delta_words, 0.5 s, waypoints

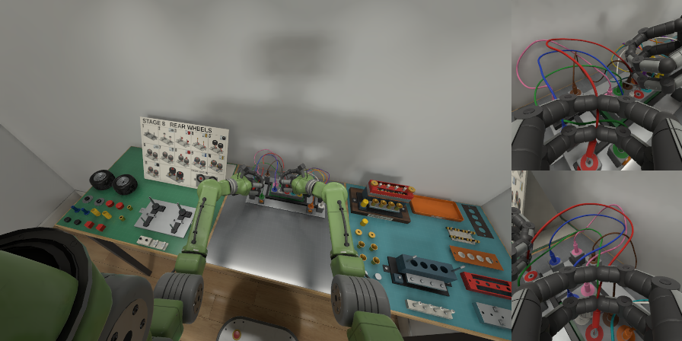R 122 668 554, -55 47 69, 79 0 62, 0, tips 18 -5 132, 18 6 131, -18 7 132, -18 -6 132. L 16 667 536, 69 47 56, 63 0 -78, 0, tips 19 5 132, 18 -6 132, -18 -7 132, -18 6 132. Base. Camera 1630, 0 75 66, 100 0 0

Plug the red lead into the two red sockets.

R right 0 tipaway 0t500509493i500486491m500485490r500515490 L right 0 tipaway 0t500492494i500511493m500512493r500488492 B500500500
